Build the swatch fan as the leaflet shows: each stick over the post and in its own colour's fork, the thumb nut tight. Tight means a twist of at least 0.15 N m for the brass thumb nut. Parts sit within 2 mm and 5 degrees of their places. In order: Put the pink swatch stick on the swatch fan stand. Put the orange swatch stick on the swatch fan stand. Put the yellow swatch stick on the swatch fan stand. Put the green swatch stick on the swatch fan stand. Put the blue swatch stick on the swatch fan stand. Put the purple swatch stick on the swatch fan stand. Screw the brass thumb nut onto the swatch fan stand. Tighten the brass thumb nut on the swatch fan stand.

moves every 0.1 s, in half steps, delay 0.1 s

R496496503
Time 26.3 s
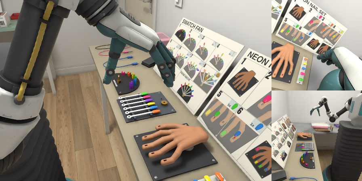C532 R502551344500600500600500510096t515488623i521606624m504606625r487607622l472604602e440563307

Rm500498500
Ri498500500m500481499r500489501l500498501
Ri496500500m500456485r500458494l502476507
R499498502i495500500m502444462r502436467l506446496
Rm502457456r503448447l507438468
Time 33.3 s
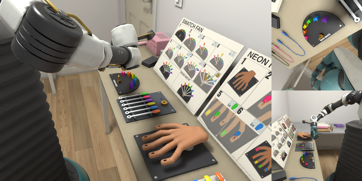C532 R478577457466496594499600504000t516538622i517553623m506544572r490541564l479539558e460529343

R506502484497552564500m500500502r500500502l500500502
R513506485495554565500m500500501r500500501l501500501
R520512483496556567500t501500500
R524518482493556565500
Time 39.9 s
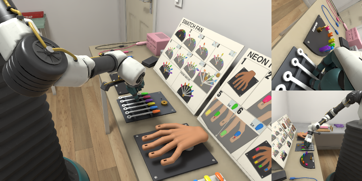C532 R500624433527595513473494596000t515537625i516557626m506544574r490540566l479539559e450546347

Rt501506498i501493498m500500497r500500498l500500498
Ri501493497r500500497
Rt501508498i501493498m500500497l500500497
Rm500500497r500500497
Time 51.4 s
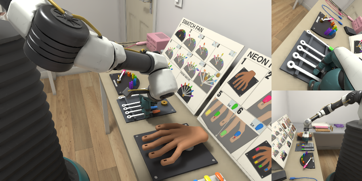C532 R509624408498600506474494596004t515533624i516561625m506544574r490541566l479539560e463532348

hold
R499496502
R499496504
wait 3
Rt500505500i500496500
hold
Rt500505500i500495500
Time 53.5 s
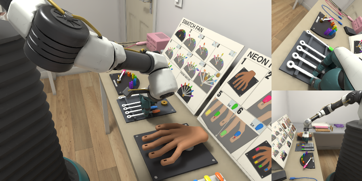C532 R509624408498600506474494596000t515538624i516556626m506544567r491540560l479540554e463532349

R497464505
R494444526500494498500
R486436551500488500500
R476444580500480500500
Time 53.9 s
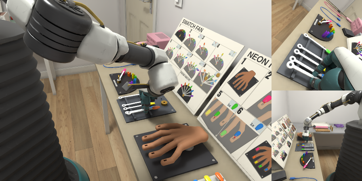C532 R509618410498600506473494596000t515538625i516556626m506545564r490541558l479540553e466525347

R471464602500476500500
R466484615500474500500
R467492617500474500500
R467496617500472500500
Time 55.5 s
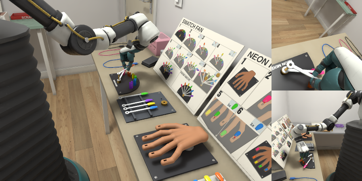C532 R489614484495600503423494563000t515538625i516556626m506545564r490541558l479540553e452557419

hold
R498498499500502500500
R499498496500504500500
R499498496
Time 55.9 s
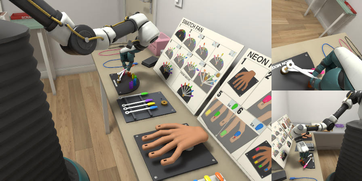C532 R489614484495600504423494563000t515538625i516556626m506545564r490541558l479540553e452557419

R498500499
R496504501
R497506503
R495504503
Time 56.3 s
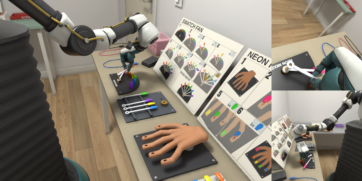C532 R489615483495600504424494564000t515538625i516556626m506545564r490541558l479540553e452558419

R495502503
R498502499
R501502496
R499502496
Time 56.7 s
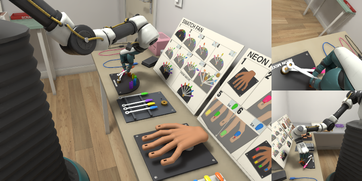C532 R489617484495600504424494564000t515538625i516556626m506545564r490541558l479540553e452557420

R496500501
hold
hold
hold
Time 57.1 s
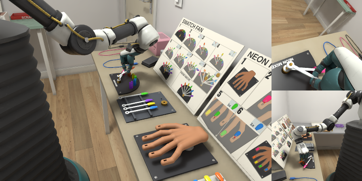C532 R489617484495600504424494564000t515538625i516556626m506545564r490541558l479540553e452557420

Rt502508497r500501499l500501499
hold
R498498499
R497498497
hold
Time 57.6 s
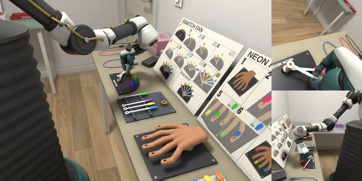C532 R489617484495600504424494564000t515538624i516556626m506545564r490542557l478541552e452557420

hold
hold
R498504499
R498512500
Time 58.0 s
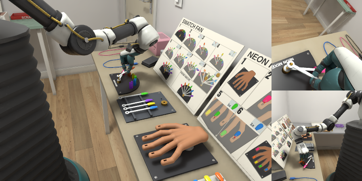C532 R489618483495600504424494564000t515538624i516556626m506545564r490542557l478541552e452558420

R496516501
R496514501
R498510500
R500504500
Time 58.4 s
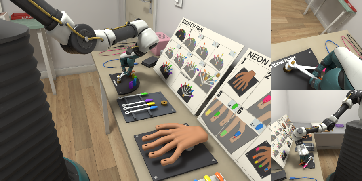C532 R489621484495600504424494564000t515538624i516556626m506545564r490542557l478541552e452557421

hold
hold
hold
R498498499
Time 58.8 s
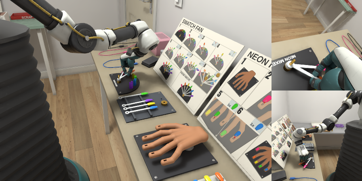C532 R489622484495600504424494564000t515538624i516556626m506545564r490542557l478541552e452557422

R496500499
R495500497
hold
R495498495
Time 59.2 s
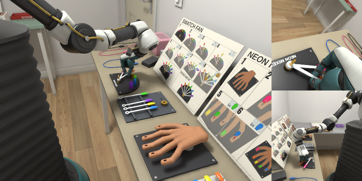C532 R489622484495600504424494564000t515538624i516556626m506545564r490542557l478541552e452557422

R495498495t501505499i501494498
Rt500502499i500498499
R496496499t501499500i500501500
R498494500t501497500i500503500
R499492502t501496500i499504500
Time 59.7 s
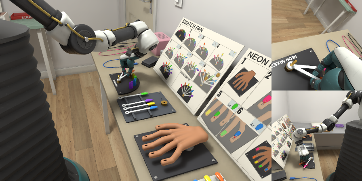C532 R489622483495600504424494564000t514537624i516556626m506545564r490542557l478541552e451557421

R500488502
R498482500t500499500i499503500m500500502r500500502l500499502
R498472500r500499504l500500503
R499464496m500498505l500499503
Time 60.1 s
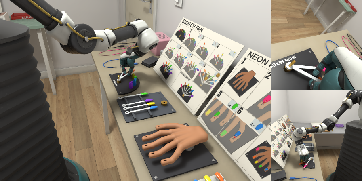C532 R489621484495600504424494564004t515534624i516560626m506545565r490542557l478541552e452557421

R504456481502504500500t500499500m500499504r500497504l501497503
R508454459500512500500t500499500r500498504l501498503
R517466426500520500500i500499500m500500502l501499503
R525478399500528500500m500500502
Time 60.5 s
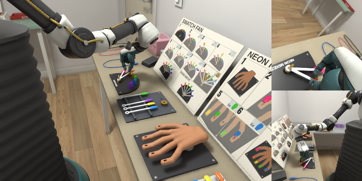C532 R490613480496600504426494567004t515533624i515561626m507544569r490539563l479538556e452559414

R527490384500532500500m500500502r500501501l500500502
R528494380500534500500m500500502r500501501
R528498380500534502500m500500502r500501501
R529498382500532502500m500500502
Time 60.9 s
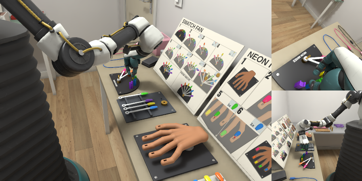C532 R495611459497600505441494581004t515533624i515560626m507543572r490540565l479539559e456559385

R529498382500532500500m500500502r500500501
R527498384500532500500
R527506392500532500500
R526514403500528500500
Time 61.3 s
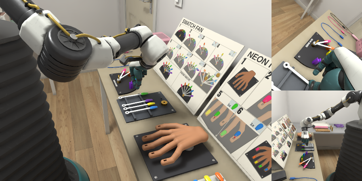C532 R501611435497600506460494592004t515533624i515560626m507543574r490540566l478539559e462541356

R517528434500520500500
R508532467500510500500
R500524492
R500508500
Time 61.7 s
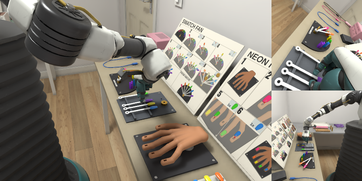C532 R505616421498600506474493596004t515533624i515560626m507543574r490540566l478539559e464530348

hold
hold
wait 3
R499498502
hold
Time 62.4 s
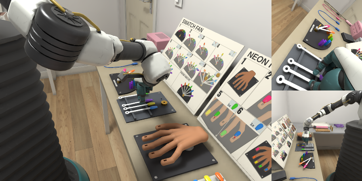C532 R505618421498600506474494596004t515533624i515560626m507543574r490540566l478539559e463531349

hold
R499496502
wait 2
R498508500
R498520500
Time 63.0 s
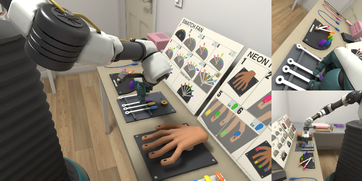C532 R505618421498600506474494596004t515533624i515560626m507543574r490540566l478539559e463532349

R498526500
R499522502
R498516500
R498510500
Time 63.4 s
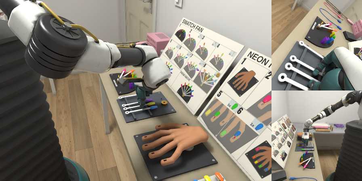C532 R505622421498600506474494596004t515533624i515560626m507543574r490540566l478539559e461537351

R498504500
hold
hold
hold
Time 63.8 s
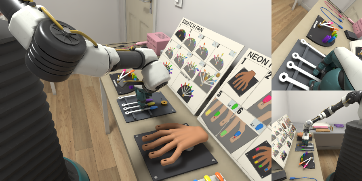C532 R505624421498600506474494596004t515533624i515560626m507543574r490540566l478539559e460539352

Rt500505500i501494500
hold
Ri501493500
Ri501495499
Rt500504499i501494498m500500499r500500499
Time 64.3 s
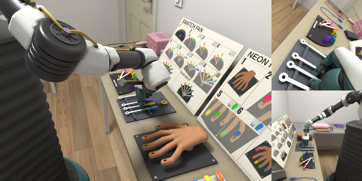C532 R505624421498600506474494596000t515536625i516556627m507543574r490540566l478539559e460539352

Rt500508497i501492496m500500497r500500497l501501498
Rt501508497i501493497
Rt501509497i501492497m500500497r500500497l501501497
Rm500500497r500500497
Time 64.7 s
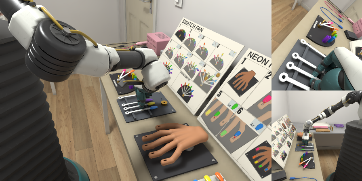C532 R505624421498600506474494596000t515537624i516554625m507543571r490540564l479539557e460539352

Rt501508498m500500497r500500497l500500498
Rm500500497r500500497l500500498
R498494500
R498484500m500500497r500501498l500501498
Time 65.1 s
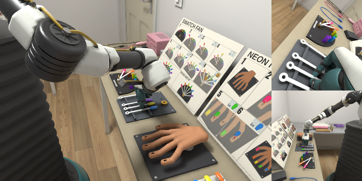C532 R505624421498600506474494596000t515537624i516554626m507544568r490540560l479540555e460539352

R499468504
R495448520500498500500
R491436539500496500500m500501498r500501499l500501499
R484444568500492500500
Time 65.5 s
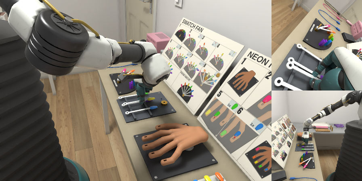C532 R504617423498600506473493596000t515537624i516554626m507544566r490541559l479541553e462534350

R481462591500490500500
R477482607500490500500i501492498r499501499
R476492611500490500500
R476496611500490500500
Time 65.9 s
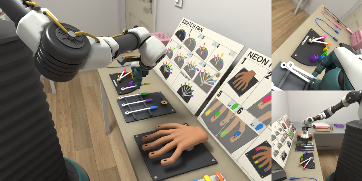C532 R501611440498600506467494594000t515537624i516555626m507545564r490542558l478541552e461542357

R475496609500490498500
R475496609500488498500
R475498607500488500500
R477500600500490500500
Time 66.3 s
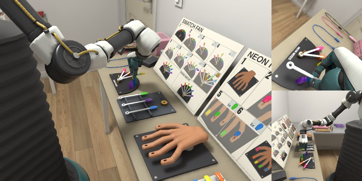C532 R497611462497600506460494592000t515537624i516555626m507545564r490542557l478541552e455559379

R479504590500492500500
R484512562500494498500
R490516535
R495514512
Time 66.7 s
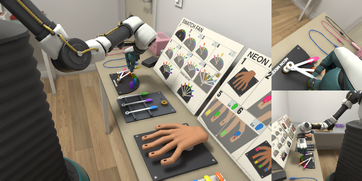C532 R493613478497600505455494589000t515537624i516555626m507545564r490542557l478541552e450563400

R499502502502500500500
hold
hold
hold
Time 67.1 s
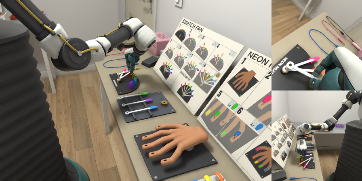C532 R493614479497600506455493589000t515537624i516555626m507545564r490542557l478541552e450563402

R496500501500502500500
R496502501
R496504501500502500500
R497504503
R497506503
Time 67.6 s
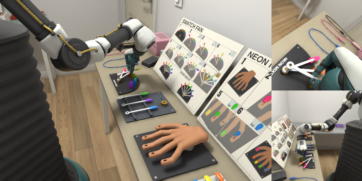C532 R493615479497600506456493590000t515537624i516555626m507545564r490542557l478541552e449563402

R497504503t502508498
R498502499
R499500496
R499502496
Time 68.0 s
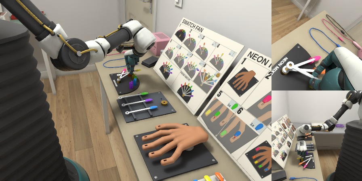C532 R493617479497600506456493590000t515537625i516555626m507545564r490542557l478541552e449564403

R498502500
hold
hold
hold
